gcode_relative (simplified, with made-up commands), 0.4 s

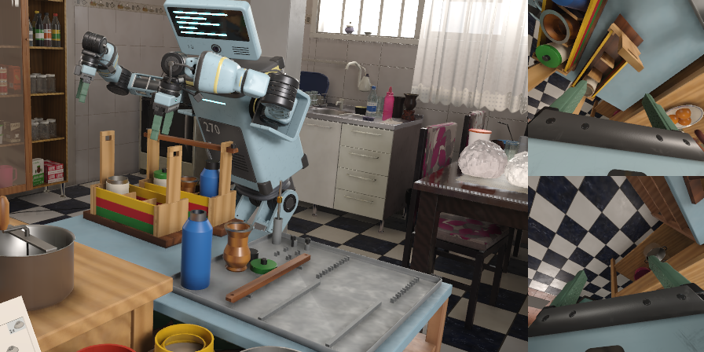R 490 -369 1135, 23 -8 -97, 33 94 0, 110. L 519 240 1105, 12 -15 -98, 76 65 0, 99. Base. Camera 1411 1678 1397, -66 -72 -23, -75 66 7

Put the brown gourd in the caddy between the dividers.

T2 G91 G1 X-16.4 Y91.8 Z0.5 A1.9 B1.5 C-0.9 S98.8
